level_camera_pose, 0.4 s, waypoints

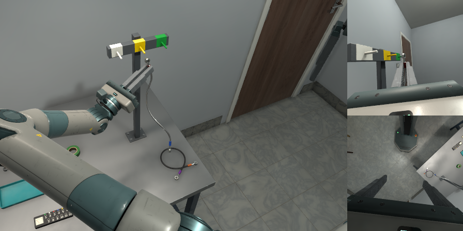R 428 395 496, 0 100 0, -90 0 43, 128. L -34 629 803, 62 -31 72, 74 -7 -67, 9. Camera 1135, 6 73 68, 100 -9 0
R607599374500600500410500543128 L492657451562469572574493433009

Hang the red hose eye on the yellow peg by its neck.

L491656451563468571573496432000
